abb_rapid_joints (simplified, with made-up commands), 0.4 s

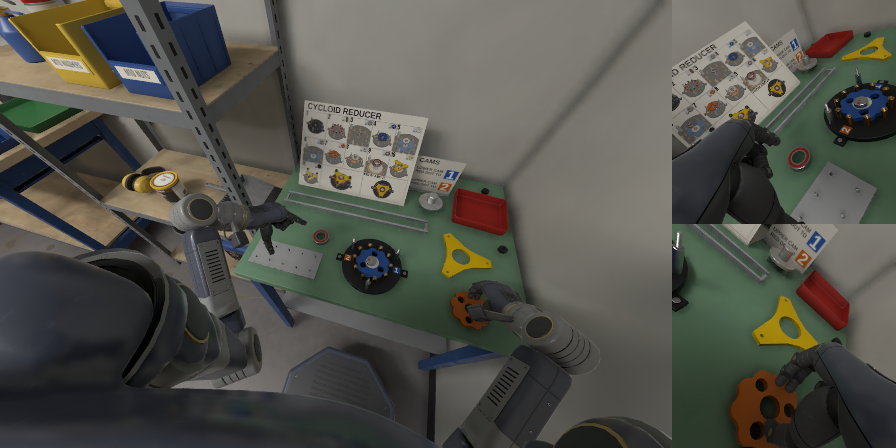R joints 30 -11 -2 123 16 -78 -26, 367 -283 43, 0 1 -100, 100 -1 0, 38, tips 15 20 124, 23 73 125, 6 74 126, -10 40 66, -21 39 60. L joints 48 9 -13 118 50 -104 -38, 387 239 127, 4 -26 -97, -86 48 -17, 72, tips 15 13 123, 15 -105 124, 6 -43 74, -10 -40 66, -21 -39 60. Torso joints 631. Base. Head 16 54. Camera 102 20 643, 57 16 -81, 28 -96 0
T_ROB_R: MoveAbsJ [29.5,-11.3,-1.9,122.8,16.4,-78.0,-25.7], v10, fine, tool0;
T_ROB_R: g_MoveTo 38.2;
T_ROB_R: Set_thumb [15.3,19.9,124.2];
T_ROB_R: Set_index [23.2,72.7,125.3];
T_ROB_R: Set_middle [6.2,73.5,125.7];
T_ROB_R: Set_ring [-9.8,40.3,65.9];
T_ROB_R: Set_little [-21.1,38.8,59.6];
T_ROB_L: MoveAbsJ [47.8,8.7,-12.9,117.7,50.2,-104.1,-38.0], v10, fine, tool0;
T_ROB_L: g_MoveTo 71.9;
T_ROB_L: Set_thumb [15.1,12.5,122.5];
T_ROB_L: Set_index [15.3,-105.4,123.8];
T_ROB_L: Set_middle [6.0,-43.3,74.0];
T_ROB_L: Set_ring [-9.9,-40.0,65.9];
T_ROB_L: Set_little [-21.3,-38.8,59.7];
Set_torso [631.4];
Set_base [0.0,0.0,0.0];
Set_head [16.0,53.9];

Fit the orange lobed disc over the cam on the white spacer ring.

T_ROB_R: MoveAbsJ [29.5,-12.1,-2.0,122.5,15.8,-76.5,-25.6], v20, fine, tool0;
T_ROB_R: Set_thumb [15.4,19.7,124.5];
T_ROB_R: Set_ring [-9.9,40.5,65.6];
T_ROB_R: Set_little [-20.8,38.8,59.6];
T_ROB_L: Set_thumb [15.2,13.3,122.6];
T_ROB_L: Set_index [15.3,-105.6,123.7];
T_ROB_L: Set_middle [6.0,-43.5,73.7];
T_ROB_L: Set_ring [-9.9,-39.9,65.9];
T_ROB_L: Set_little [-20.6,-38.9,59.1];
Set_base [0.1,0.0,0.0];
